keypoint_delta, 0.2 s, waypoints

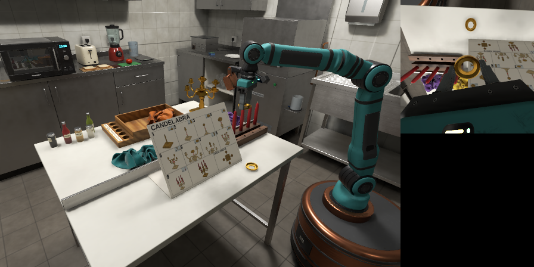R 208 378 986, 0 100 0, -56 0 -83, 55. Base. Camera 663, 1 47 88, 100 -2 0

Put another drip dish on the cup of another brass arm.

R500500500494500492505501508 B494446499
